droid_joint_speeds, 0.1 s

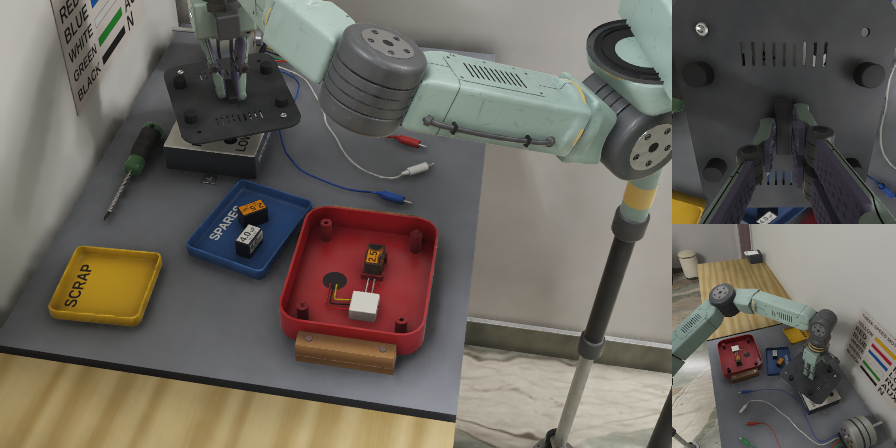R joints -19 111 88 85 68 94 10, 720 -239 125, -1 1 -100, -98 -21 1, 13. Torso joints 585. Base. Camera 659 885 886, -6 -73 -68, -100 8 0

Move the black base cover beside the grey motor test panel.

[0.18, -0.14, 0.14, -0.14, 0.11, -0.13, -0.03, 1.00, 0.000, 0.000, 0.000, 0.00]
